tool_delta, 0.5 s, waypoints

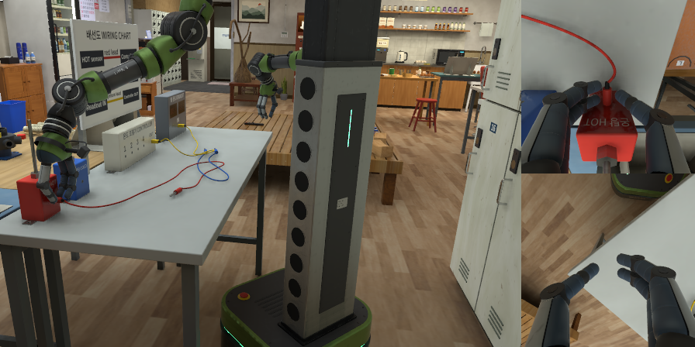R 42 329 1893, 1 100 0, -66 0 -75, 25, tips 0 -22 146, 12 20 147, -12 20 147. L -475 376 952, -3 100 0, -23 -1 -97, 20, tips 0 19 145, 12 -18 146, -12 -18 146. Base. Camera 437, 1 31 95, 100 -3 0

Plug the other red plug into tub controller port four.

R500500500500500500499t500500500i500500500m500500500 L540473456499500482506t500503500i500497500m500498500 B500500500
